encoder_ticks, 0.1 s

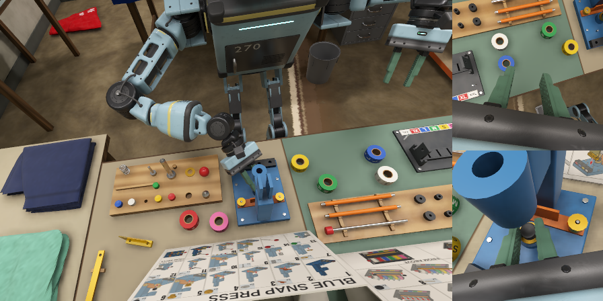R joints 96 43 -84 113 -146 51 54, 583 -100 58, 66 40 -64, 51 -86 -2, 20. L joints 133 74 -78 129 -84 80 30, 448 280 274, 46 -25 -85, -47 -88 1, 36. Torso joints 395. Base. Camera 876 -165 734, -54 -2 -84, 11 99 -9
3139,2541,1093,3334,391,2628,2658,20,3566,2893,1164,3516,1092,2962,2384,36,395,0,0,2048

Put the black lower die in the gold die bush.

3138,2540,1093,3332,391,2628,2658,31,3566,2893,1165,3516,1092,2962,2384,36,395,0,0,2048
